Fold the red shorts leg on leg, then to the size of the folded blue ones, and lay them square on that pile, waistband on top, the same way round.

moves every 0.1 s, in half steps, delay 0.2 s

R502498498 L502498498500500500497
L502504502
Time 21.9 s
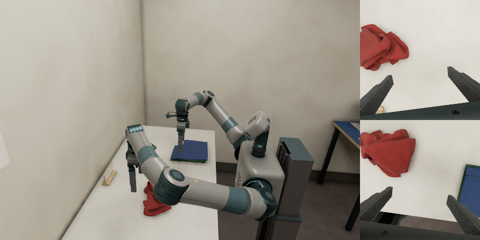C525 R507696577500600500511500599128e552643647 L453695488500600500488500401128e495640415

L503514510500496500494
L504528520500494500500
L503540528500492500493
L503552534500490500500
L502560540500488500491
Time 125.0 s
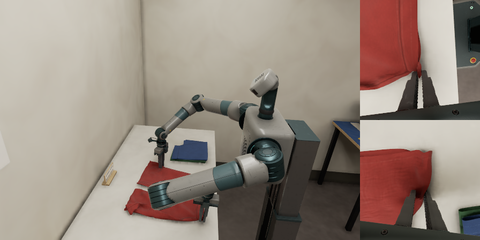C525 R474765617500600499542501591014e539651646 L536763492493600501599507488009e486667435

R502502500502500500493
hold
hold
hold
R504504500500500500490
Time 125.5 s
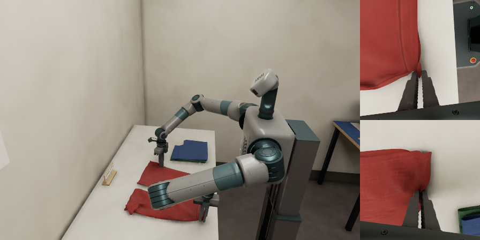C525 R474765617500600500542500591006e539651646 L536763493493600501599507488009e486667435

hold
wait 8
R504498500
R504492502
R505486506
R505476508
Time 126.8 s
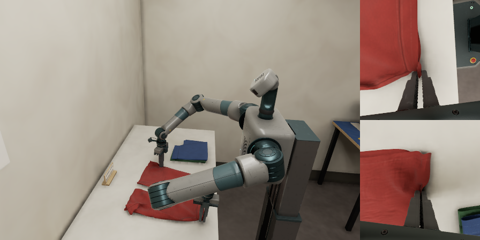C525 R474765617500600500542500591002e539651646 L536763493493600501599507488009e487667434

R505468510
R505464510
R505462510
R505462510498500502500
R505460510496500502500
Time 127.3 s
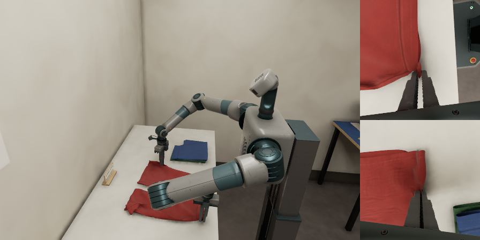C525 R474761619500600500542500591002e541648648 L536763493493600501599507488009e486667435

R507460507492500503500
R509460507490500503500
R509460505490500505500
R507464505492500505500
R506466503492500505500
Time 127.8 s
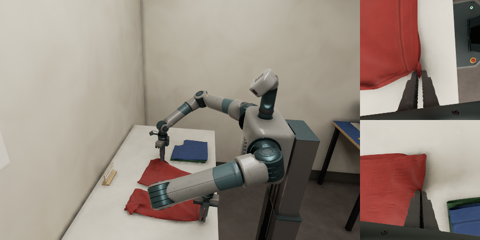C525 R475753621498600496542505591002e547645653 L536763493493600501599507488009e487667434

R506472501494500503500
R504478502494500503500
hold
R502492500
hold
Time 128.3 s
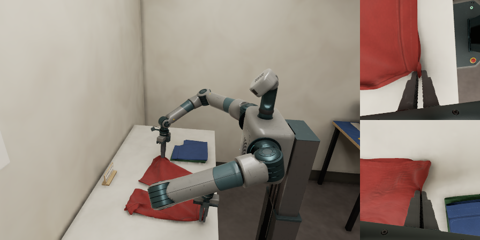C525 R476748622496600491542510590002e551643655 L536763493493600501599507488009e486667434

hold
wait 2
R502502496
R499506494502500500500
R499512492
R499518492504500500500
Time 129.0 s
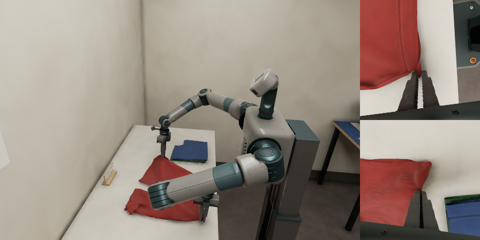C525 R476748622496599490541511590002e551643655 L536763493493600501599507488009e486667434

R499522494504500498500
R499526494506500497500e474508484
R498528496e472510483
R498530496506500499500
R500530498506500499500
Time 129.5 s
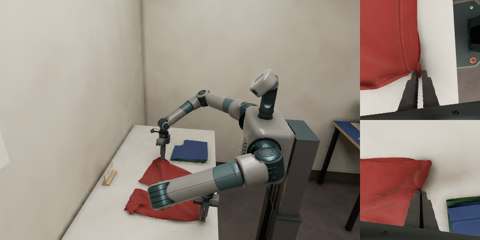C525 R476752621497600493542508591002e549645654 L536763493493600501599507488009e486667434

R502530500506500499500
R504528504506500497500
R505528508506500497500
R503524510506500497500
R503522512506500497500
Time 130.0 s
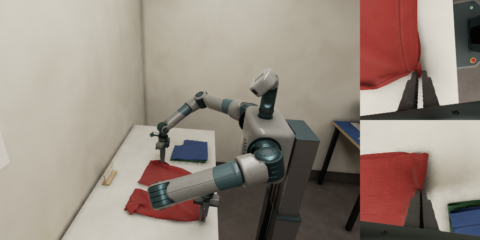C525 R475759622498600497542504591002e545647651 L536763493493600501599507488009e487667434

R503518510
R503514508504500498516
R503508508
R503500508502500500518
R503494508
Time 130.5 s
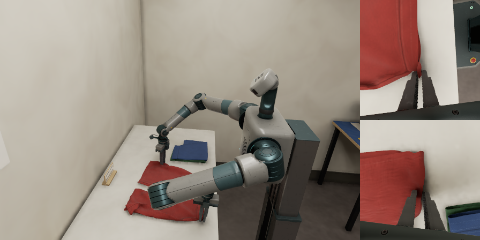C525 R476763624500600500542500591019e543649650 L536763493493600501599507488009e487667434

R503488508
R502478504
R504468500500502500505
R504452498
R504442496500504500503
